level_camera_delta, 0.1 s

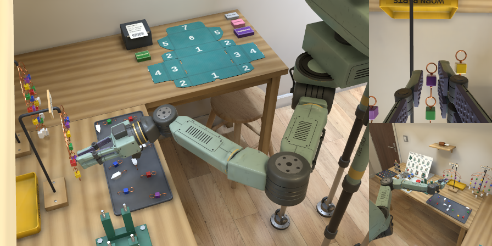R -306 801 683, -93 22 -30, 31 0 -95, 19. Base. Camera 983, -3 71 71, 100 4 0

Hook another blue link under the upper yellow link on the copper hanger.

R514510514505500485500 B500500500
